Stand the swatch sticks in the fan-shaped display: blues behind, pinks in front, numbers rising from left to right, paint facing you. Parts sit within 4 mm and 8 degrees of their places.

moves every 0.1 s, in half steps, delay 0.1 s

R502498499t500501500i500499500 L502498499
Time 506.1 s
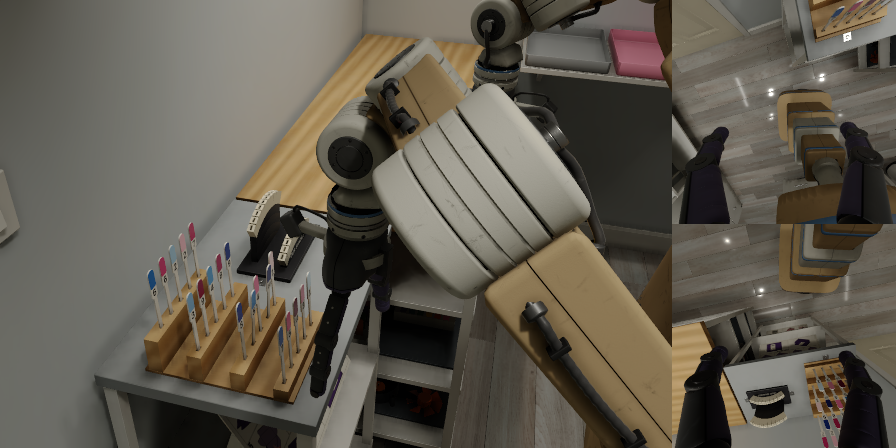C533 R560614464500600500451500413126t500426646i500574647e615538478 L511619383500600500549500587126t500575646i500426647e525541329

R502498499500478500500t500512500i500488500
R503498498500446500500
R503498498500446500500t500510499i500490499
R503498498500472500500t500507499i500490499
Rt500506500i500489500
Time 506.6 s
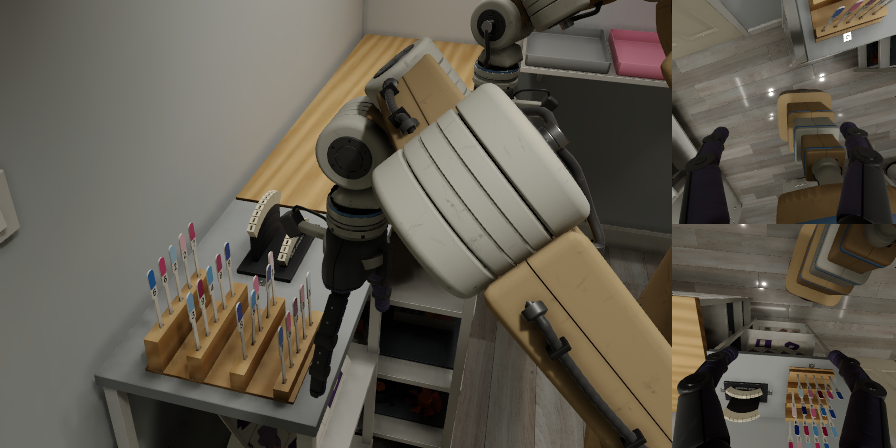C533 R560614464500600500480500402101t500440646i500558647e615537477 L511619383500600500549500587126t500575646i500426647e525541329

Rt500505500i500488500
Rt500506500i500488500
Rt500507500i500488500
R502496499t500508500i500488500
R503494498t500508500i500488500
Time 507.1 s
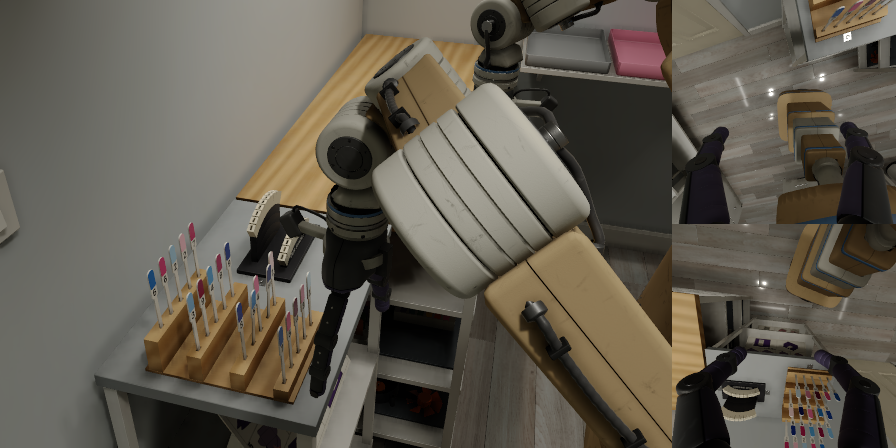C533 R560614464500600500480500402073t500451646i500540647e615537477 L511619383500600500549500587126t500575646i500426647e525541329

Rt500508500i500488500
Rt500508500i500488500
Rt500509500i500488500
Rt500512500i500488500
Rt500512500i500495500
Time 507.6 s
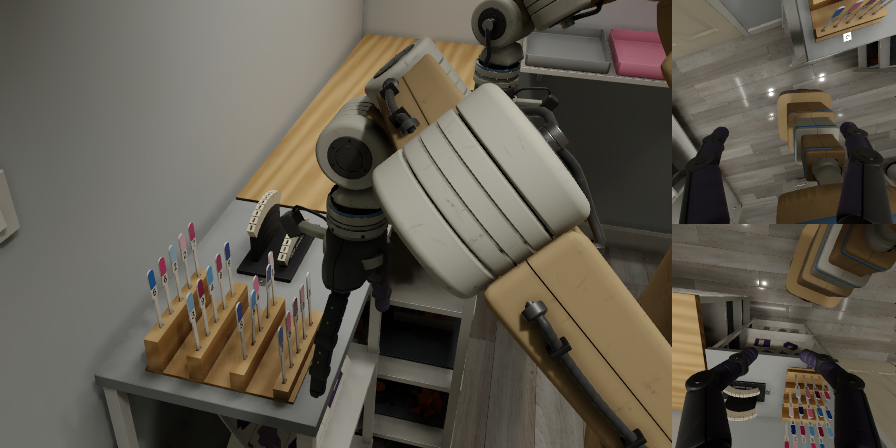C533 R560614464500600500480500402045t500463646i500524647e616537477 L511619383500600500549500587126t500575646i500426647e525541329

R503496498t500512500i500495500 L503496498
R503490498t500512500e495496503 L503488498e497496502
R503480498t500503499i500492498e491492509 L503478498e493488505
R502470499t500511496i500480492e488484511 L502470499e493480505
R502464499t500503499i500496498e487478509 L502464499e493472505
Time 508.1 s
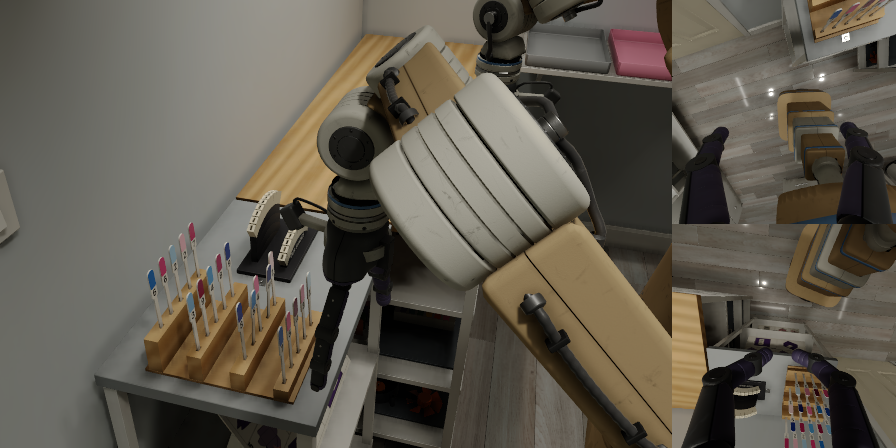C533 R560611464500600500480500402019t500478645i500515646e615536478 L511616383500600500549500587126t500575646i500426647e525540329

R502454499t500510498i500491497e487470506 L502456499e496466505
R503446498t500498502i500511504e490466503 L503448498e499460506
R503446498e491464501 L503446498e501460504
R503452498t500496502e490466503 L502450499e499462506
R502456499e491468504 L502456499e497464507
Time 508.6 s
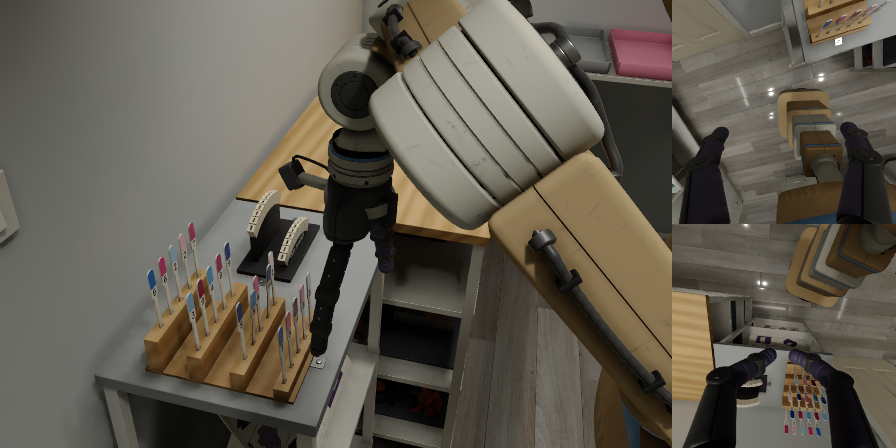C533 R560598464500600500480500402015t500483645i500515646e614528479 L511603383500600500549500587126t500575646i500426647e525530329

R502460499e490468503 L502460499e498464504
R502456499e491464501 L502456499e498462504
R503454498e493462500 L503454498e498460504
R503456498e494464502 L503456498e496462505
R502456499e493464500 L503456498e496464505
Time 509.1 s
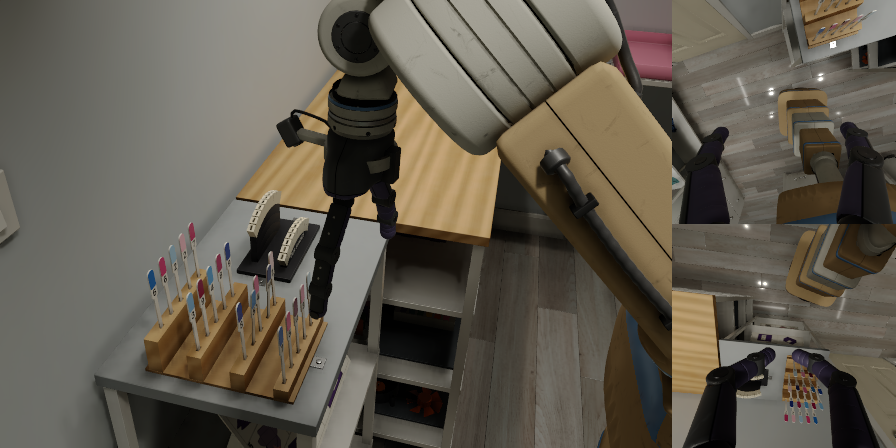C533 R560587464500600500480500402018t500482646i500517646e612518480 L511592383500600500549500587126t500575646i500426647e524519329

R502458499e494462499 L502458499e496464505
R500456497e496458498 L502456499e498462504
R503456498e496460498 L503456498e498462504
R503456498e496460498 L503456498e498462504
R503458498e496460498 L503458498e496464505
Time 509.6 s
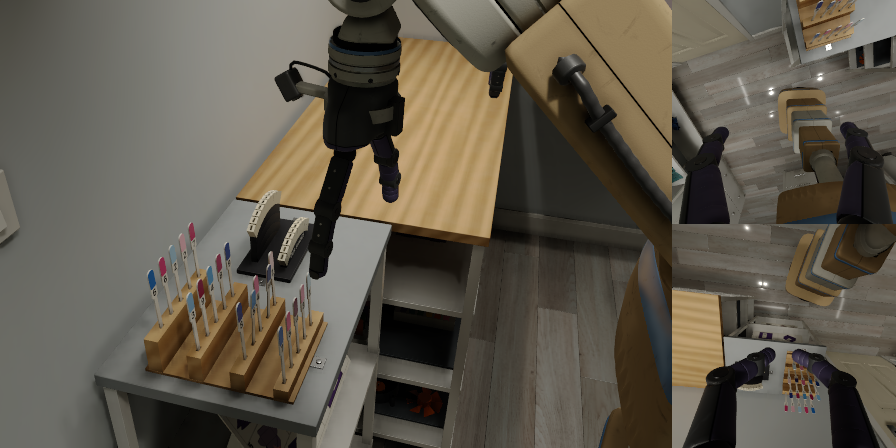C533 R560574464500600500480500402018t500482646i500517646e612505480 L511579383500600500549500587126t500575646i500426647e523506329

R502456499e496460498 L502456499e496462505
R502454499e496458498 L502456499e496462505
R503458498e496460498 L503458498e496464505
R503456498e496460498 L503456498e496464505
R503456498e496460498 L503456498e496464505
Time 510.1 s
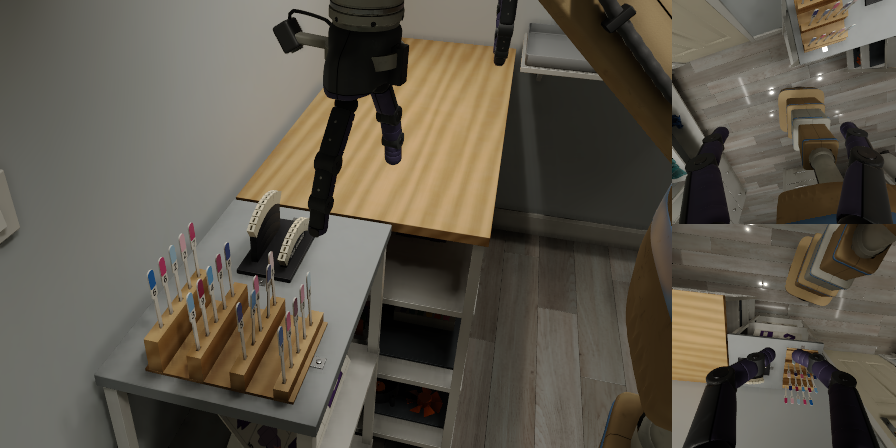C533 R560564464500600500480500402018t500482646i500517646e612495480 L511569383500600500549500587126t500575646i500426647e523498330

R503456498e496460498 L502456499e496462505
R503458498e494460499 L502458499e496464505
R502458499e494460499 L503458498e496464505
R502462499e496462501 L503460498e495464503
R503468498e493466505 L503468498e492468503
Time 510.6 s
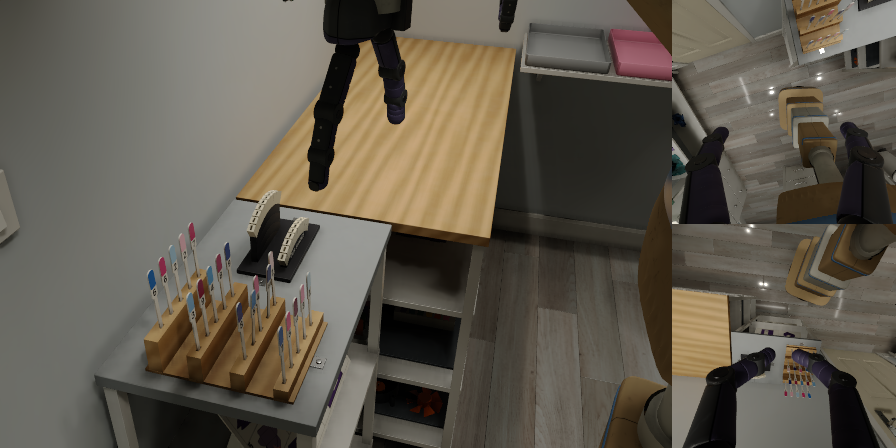C533 R560553464500600500480500402018t500482646i500517646e612484480 L511558383500600500549500587126t500575646i500426647e522488330

R503478498e495478503 L503480498e493478505
L503488498
hold
R503496498
hold
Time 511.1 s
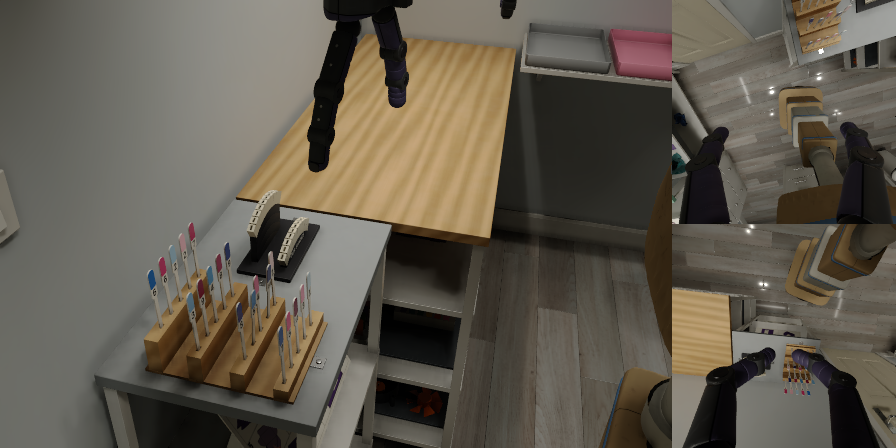C533 R560550464500600500480500402018t500482646i500517646e612479481 L511555383500600500549500587126t500575646i500426647e521483330

hold
hold
B500499503
B501496509
B503493519
B504489529
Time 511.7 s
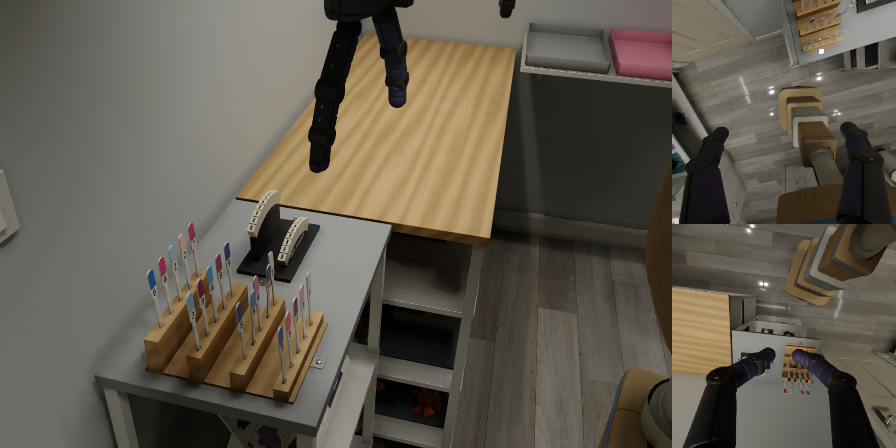C533 R559549464500600500482500402018t500482646i500517646e609479482 L511555382500600500547500588126t500575646i500426647e523483329

B505486538
B507483546
B508480554
B509477561
B510475567
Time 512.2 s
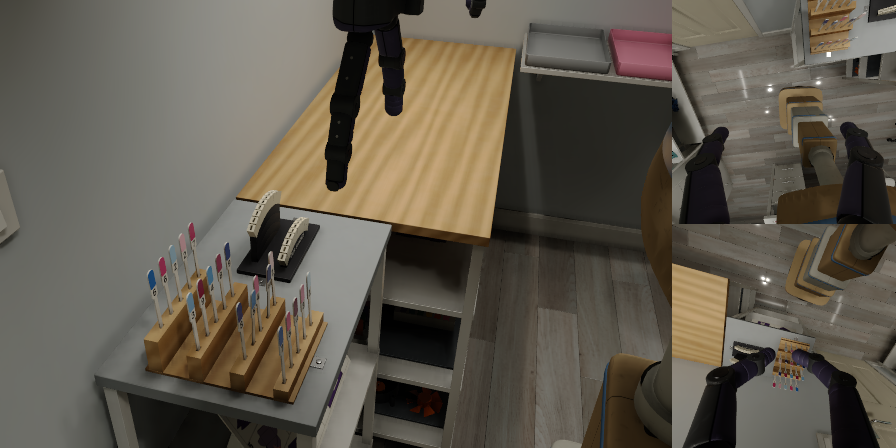C533 R548549463500600500496500400018t500482646i500517646e596479489 L512555375500600500534500594126t500575646i500426647e531483325

B511473572
B512471577
B512470580
L502498501 B512471581
B513471581
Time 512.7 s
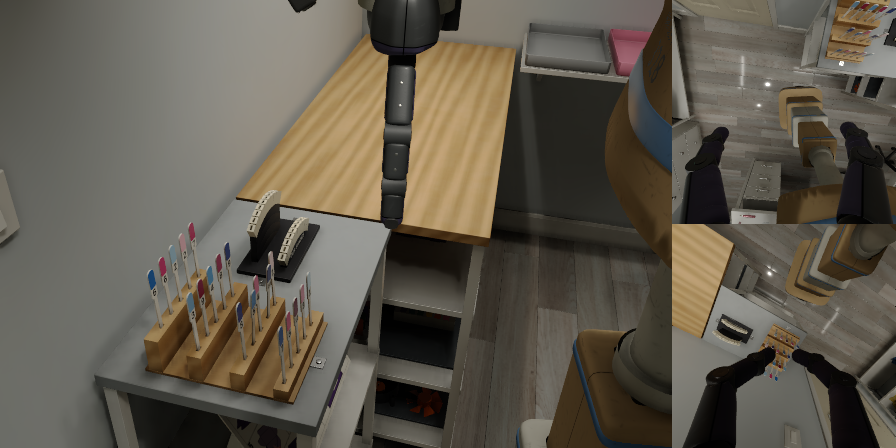C533 R525550458500600500526500404018t500482646i500517646e560479496 L518555363500600500504500600126t500575646i500426647e553483320

B513470580
B512470579
B511471577
B511473573
B511475568
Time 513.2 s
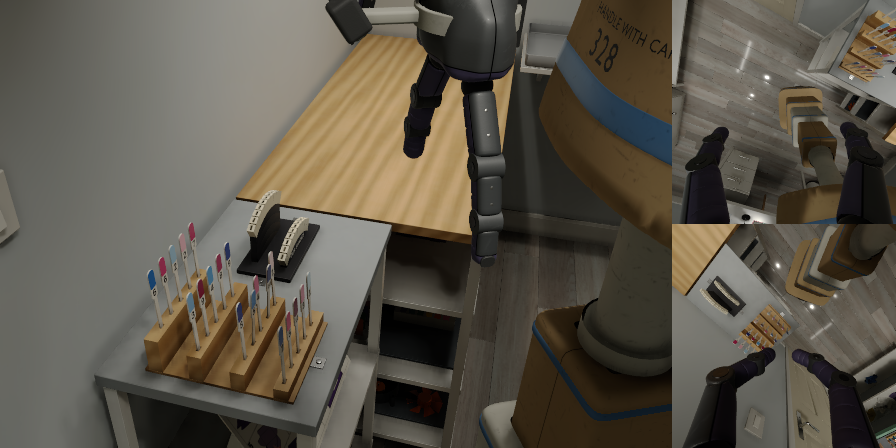C533 R508550447500600500551500414018t500482646i500517646e535479494 L526555354500600500478500597126t500575646i500426647e569483321

B510477562
B508480554
B506483547
B505485540
B504488530
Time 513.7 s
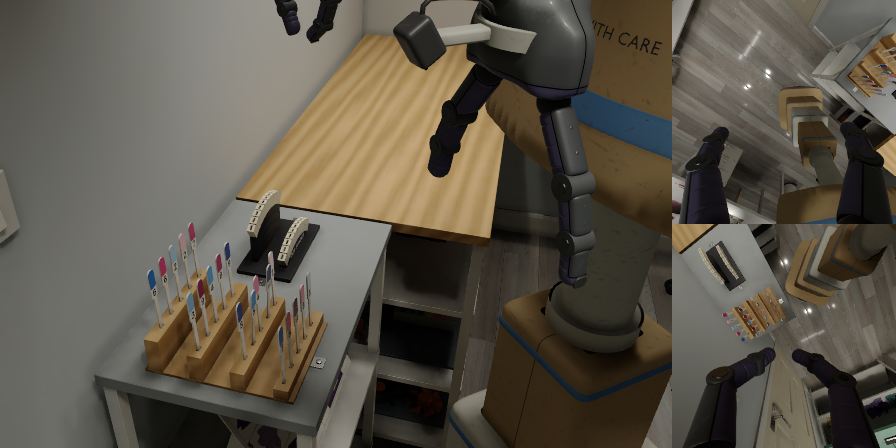C533 R495550433500600500570500428018t500482646i500517646e509479485 L535555347500600500455500589126t500575646i500426647e586483326

B503492521
B502496511
hold
hold
hold
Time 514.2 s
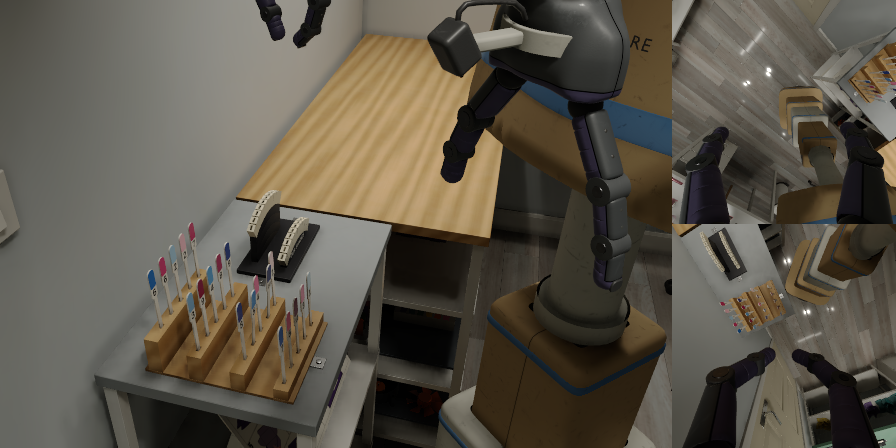C533 R493550430500600500574500432018t500482646i500517646e505479483 L537555346500600500450500587126t500575646i500426647e588483327

hold
hold
hold
E492503
E468511
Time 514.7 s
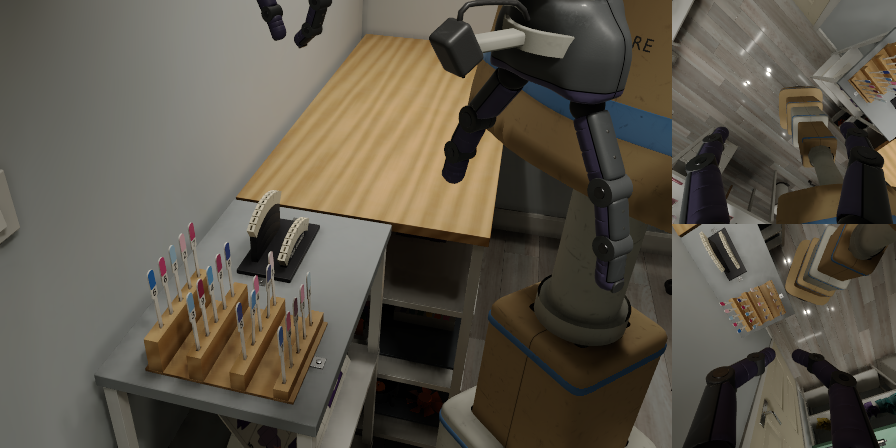C533 R493549430500600500574500432018t500482646i500517646e505479483 L537555346500600500450500587126t500575646i500426647e588483327

E434523
E403534
E385540
E387539
E408532
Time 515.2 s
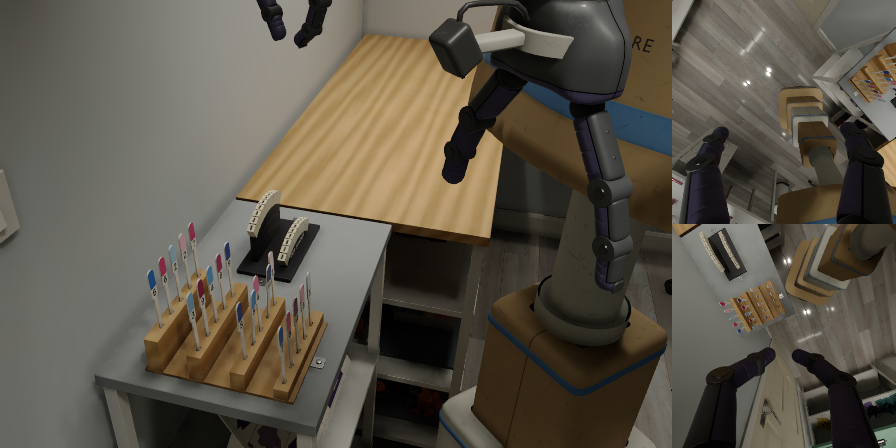C533 R493549430500600500574500432018t500482646i500517646e505479483 L537555346500600500451500587126t500575646i500426647e588483327

E442520
hold
hold
hold
hold
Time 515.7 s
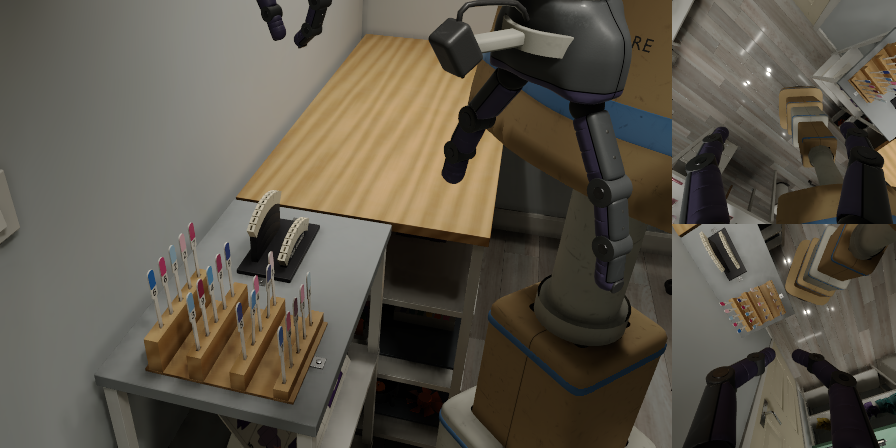C533 R493549430500600500574500432018t500482646i500517646e505479483 L537555346500600500450500587126t500575646i500426647e588483327

hold
hold
R508516500501500502500e497504497
R514540496501500504500e495506495
R517566493504500505500e494506487
R520584490504500507500e489514476
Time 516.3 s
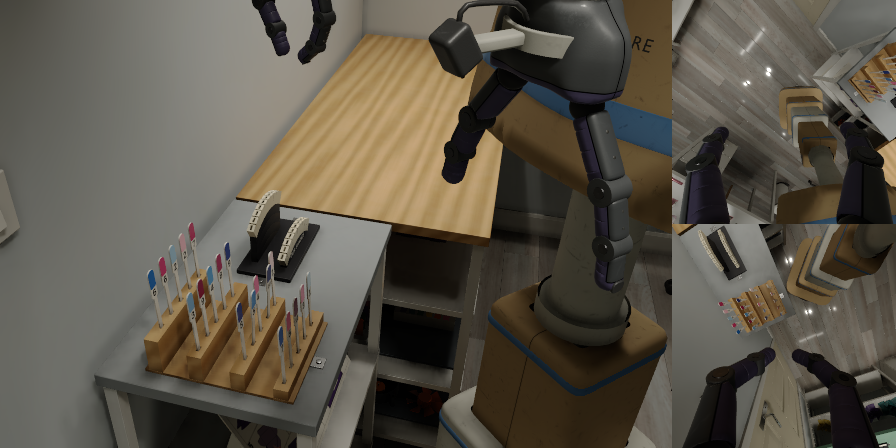C533 R494558429498600502574503432018t500482646i500517646e504480482 L537555346500600500450500587126t500575646i500426647e588483327

R526596489502500508500e480528466
R526598489502500508500e474540457
R524598489504500507500e474546449
R524596489504500507500e478550442
R526596489502500508500e483554438
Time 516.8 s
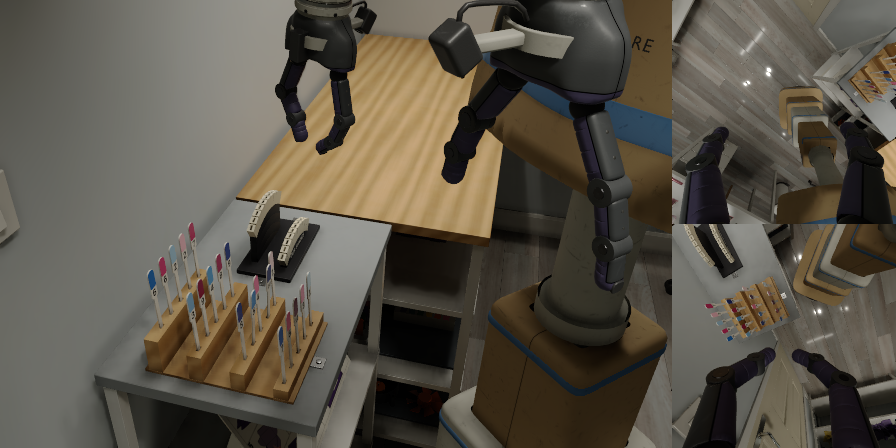C533 R500585426491599506573511433018t500482646i500517646e499490469 L537555346500600500450500587126t500575646i500426647e588483327

R524596489502500508500e487558437
R525598491502500508500e494564433
R525596491502500508500e500568432
R524598489504500507500e504574432
R524596489504500507500e511580435
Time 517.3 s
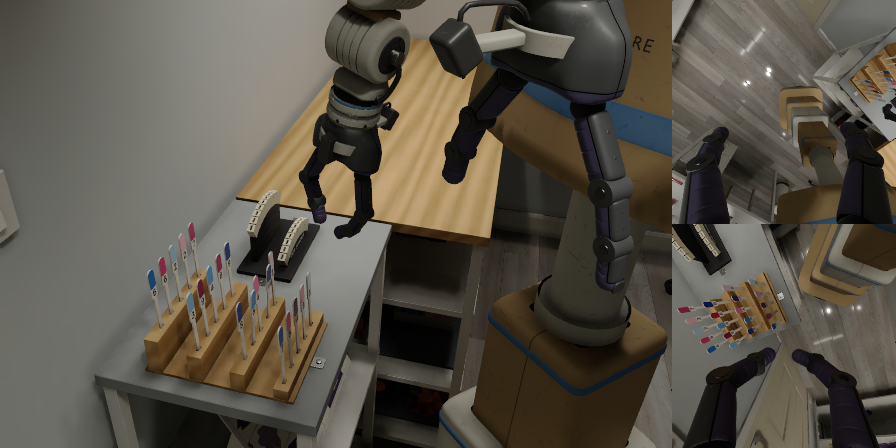C533 R506612423484598510572518433018t500482646i500517646e498507451 L537555346500600500450500587126t500575646i500426647e588483327

R523588492502500508500e516578444
R521580492502500508500e513578457
R515558494e508568475
R510542497499500504500e505550486
R504520501
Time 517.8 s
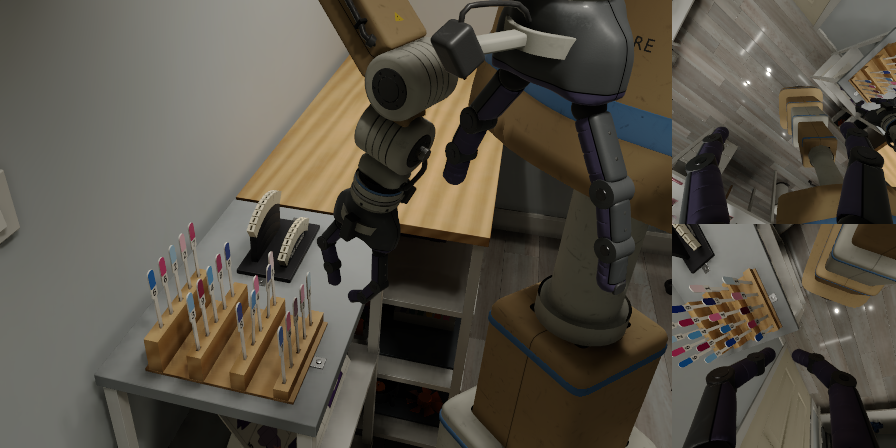C533 R510631420480597512571523433018t500482646i500517646e501524441 L537555346500600500450500587126t500575646i500426647e588483327

hold
R503496503500498500500
hold
hold
hold
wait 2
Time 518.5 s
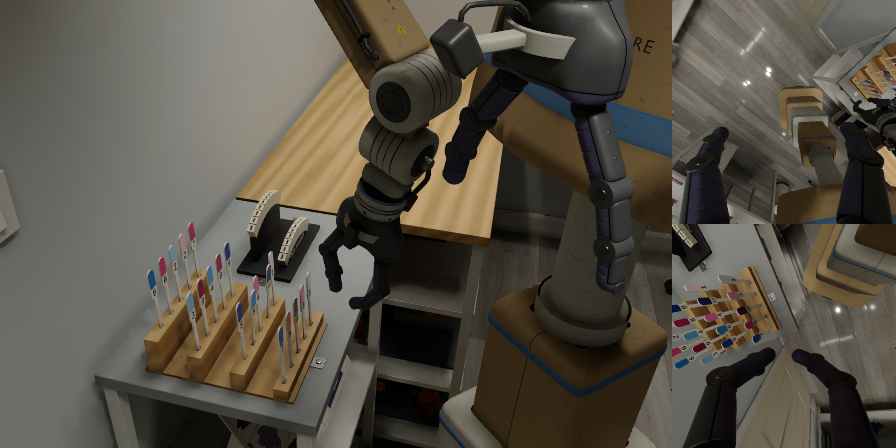C533 R510632420479597512571524434018t500482646i500517646e501526440 L537555346500600500450500587126t500575646i500426647e588483327

R501498504
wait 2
R501498502
hold
R497498511
R487498528
R474502551497494497500e459504553
R462510573493484496500e436518592
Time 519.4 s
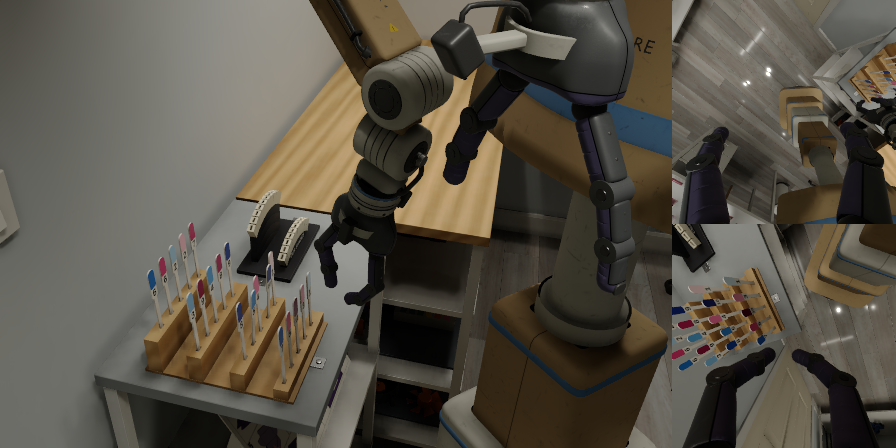C533 R507633425479597511572523435018t500482646i500517646e497527446 L537555346500600500450500587126t500575646i500426647e588483327

R453516587488478493500e424532633
R453518592485474492500e432540666
R454518589485472492500e454542681
R455518587486470494500e479532682
R455520585486470494500e506530681
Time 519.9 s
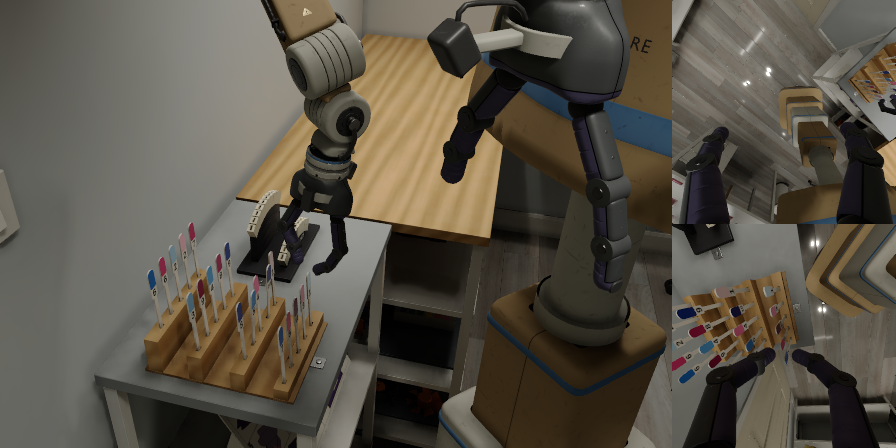C533 R495638448486599495587510452018t500482646i500517646e483536488 L537555346500600500450500587126t500575646i500426647e588483327

R455522585485470492500e528526677
R454524583488472493500
R458528580488476495500
R467534561493484496500e533522568
R481540538496492499500e518526528
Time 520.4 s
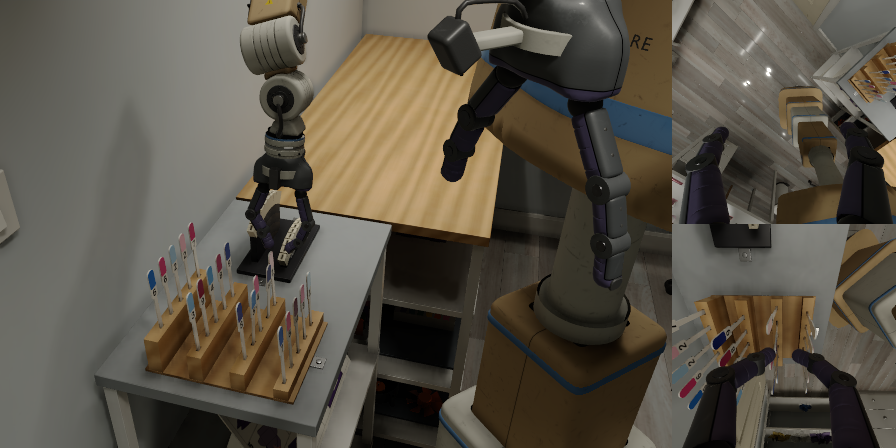C533 R484645467494598482596500471018t500482646i500517646e490540519 L537555346500600500451500587126t500575646i500426647e588483327

R494538516e504522499
R499534504
R502524499
hold
hold
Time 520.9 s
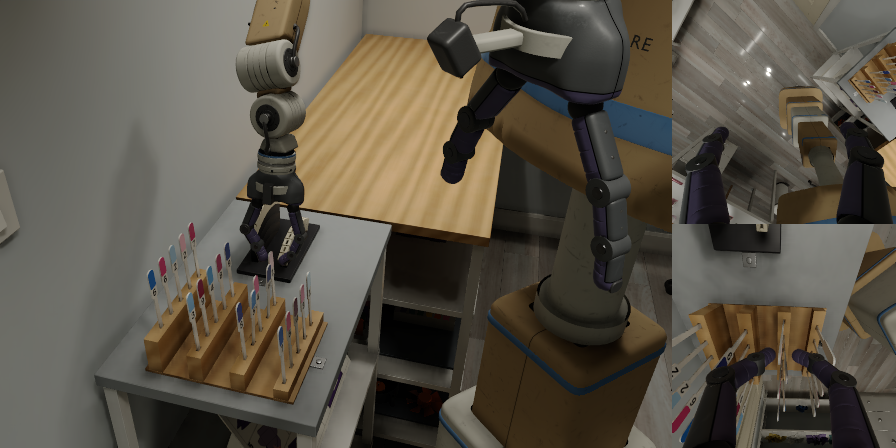C533 R482655471495598481596500473018t500482646i500517646e492545522 L537555346500600500450500587126t500575646i500426647e588483327

hold
hold
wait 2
R505496496
hold
R503496497
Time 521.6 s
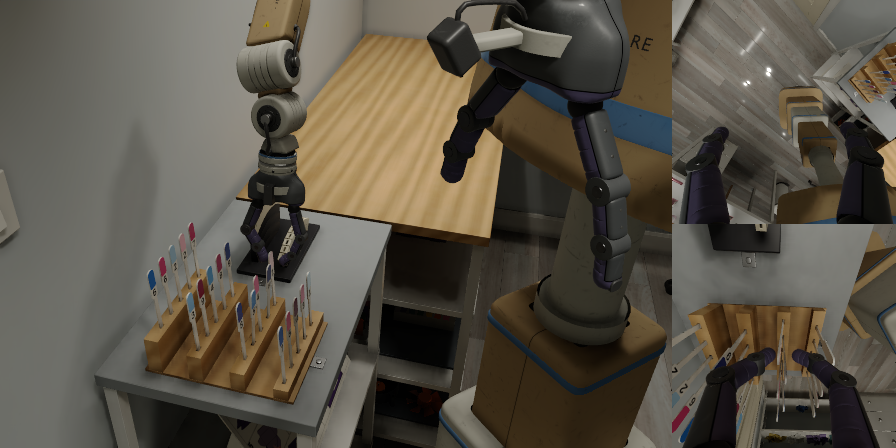C533 R482654470495598481596500473018t500482646i500517646e492545522 L537555346500600500450500587126t500575646i500426647e588483327

hold
hold
R502498499
R500500500t500505500i500496500
hold
Rt500505500i500496500
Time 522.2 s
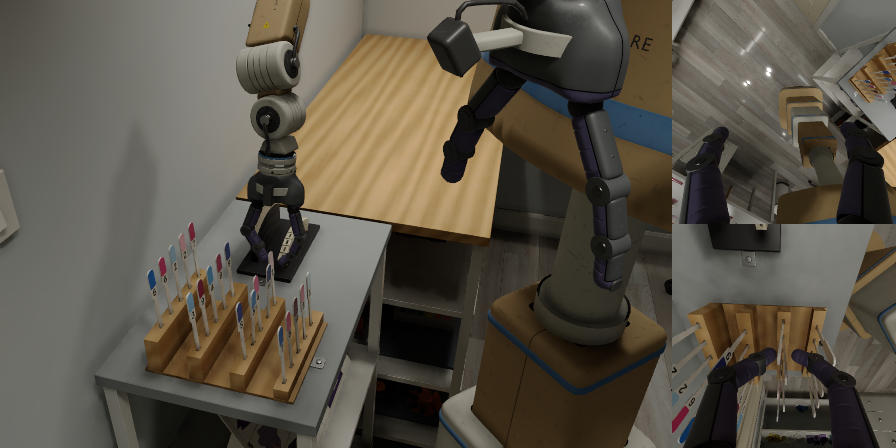C533 R482655470495598481596500473012t500486646i500515646e492546521 L537555346500600500450500587126t500575646i500426647e588483327

Rt500505500i500496500
Rt500505500i500496500
Rt500505500i500496500
Rt500505500i500496500
Ri500496500
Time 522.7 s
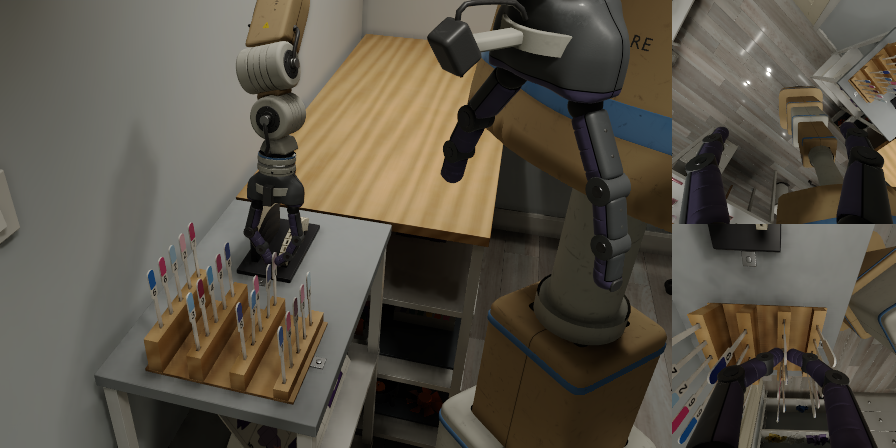C533 R482655470495598481596500473000t500493646i500510647e492546521 L537555346500600500450500587126t500575646i500426647e588483327

Rt500502499i500496499
Rt500508496i500487494
Rt500514492i500479488
Rt500515492i500478488
R502494499t500515492i500478488
R502478499
R502460501
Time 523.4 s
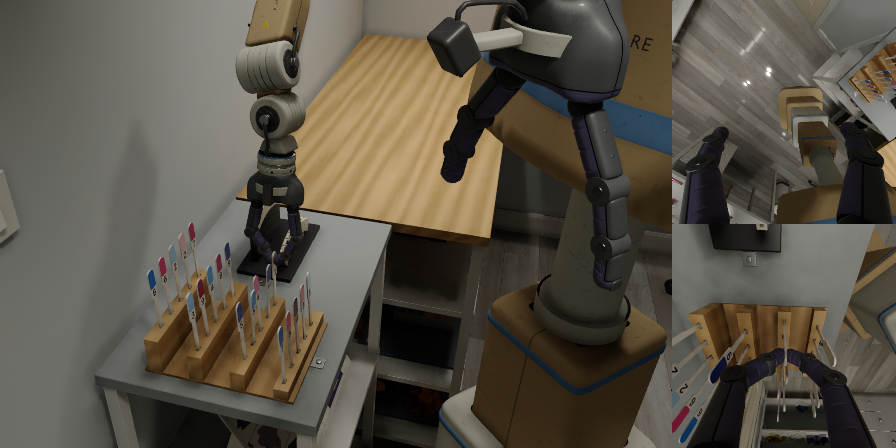C533 R481654470495598481596500473000t500495645i500508646e492545522 L537555346500600500450500587126t500575646i500426647e588483327

R502454501502500499500
R499458504506500498500
R490472515515500496500
R482488526528500490500
R480496526534500489500
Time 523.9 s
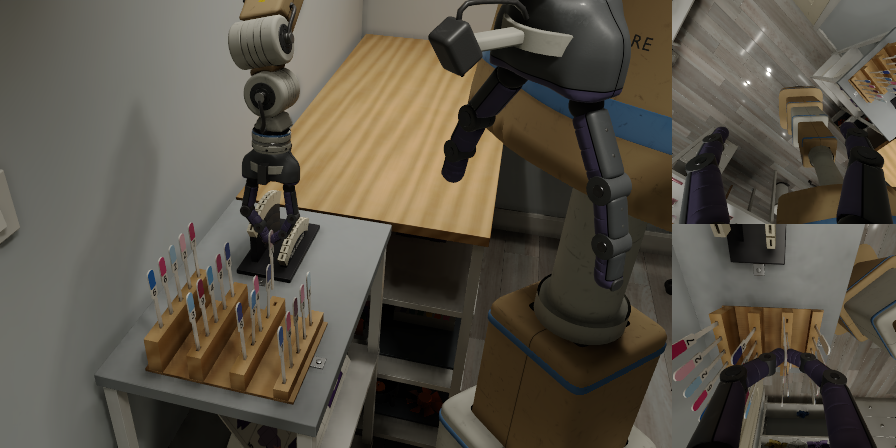C533 R479645474498600492596499473000t500495645i500508646e490540520 L537555346500600500450500587126t500575646i500426647e588483327

R480498526536502488500
R482498526538502487500
R483498528539500489500
R481500530537500490500
R482504532531500492500
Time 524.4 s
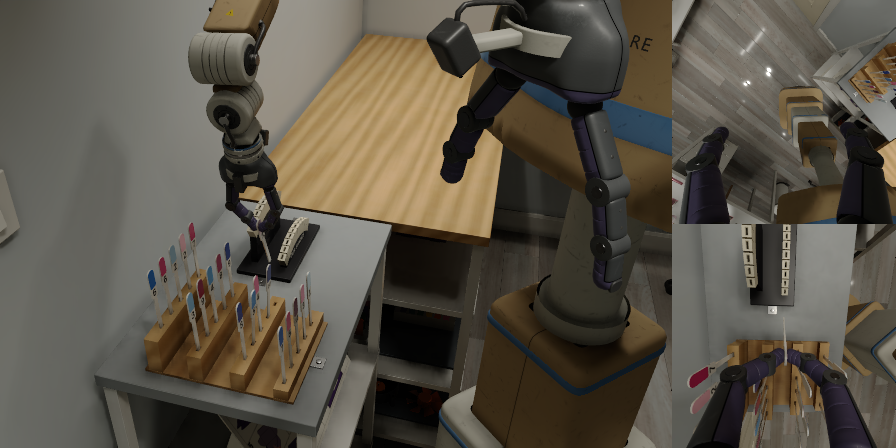C533 R474646482508597521596498472000t500495645i500508646e485540504 L537555346500600500450500587126t500575646i500426647e588483327

R491510527519500495500
R501514520
R508510512
hold
hold
